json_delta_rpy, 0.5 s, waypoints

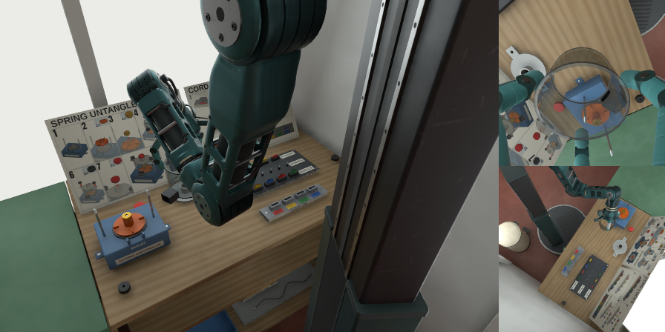R 248 -315 240, -1 0 -100, 52 85 0, 95, tips 0 -56 153, 49 28 153, -48 28 152. Base. Camera 107 386 759, -3 -80 -60, -100 4 0

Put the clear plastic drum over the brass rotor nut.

{"arm": {"position": {"x": 89.6, "y": 21.0, "z": 33.3}, "rotation": {"roll": -0.2, "pitch": -0.3, "yaw": 33.9}, "grip": 0.54, "thumb": {"thumb_x": 0.0, "thumb_y": 7.7, "thumb_z": -0.9}, "index": {"index_x": -11.6, "index_y": -7.2, "index_z": -1.0}, "middle": {"middle_x": 11.5, "middle_y": -6.7, "middle_z": -1.0}}, "base": {"forward": -0.2, "left": 0.0, "turn_left": 0.0}}
